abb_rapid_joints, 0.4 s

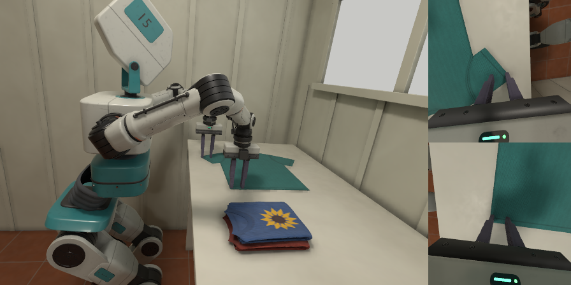R joints 122 21 -126 94 -59 68 -29, 475 -109 15, 0 0 -100, 100 -7 0, 32. L joints 110 51 -106 115 101 -85 -33, 409 217 14, 0 0 -100, -100 7 0, 32. Torso joints 206. Base. Camera 187 -900 434, 21 93 -29, 98 -20 9
T_ROB_R: MoveAbsJ [122.0,20.6,-126.2,93.5,-59.4,67.6,-28.7], vmax, fine, tool0;
T_ROB_R: g_MoveTo 32.0;
T_ROB_L: MoveAbsJ [109.7,51.0,-105.7,114.6,101.2,-84.9,-32.9], vmax, fine, tool0;
T_ROB_L: g_MoveTo 32.1;
Set_torso [205.8];
Set_base [0.0,0.0,0.0];

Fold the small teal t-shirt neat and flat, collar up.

T_ROB_R: MoveAbsJ [121.8,20.6,-126.3,93.6,-59.6,67.3,-28.6], vmax, fine, tool0;
T_ROB_R: g_MoveTo 28.0;
T_ROB_L: MoveAbsJ [109.4,51.0,-105.8,114.6,100.9,-84.6,-32.9], vmax, fine, tool0;
T_ROB_L: g_MoveTo 28.1;
Set_base [-0.1,0.0,0.0];
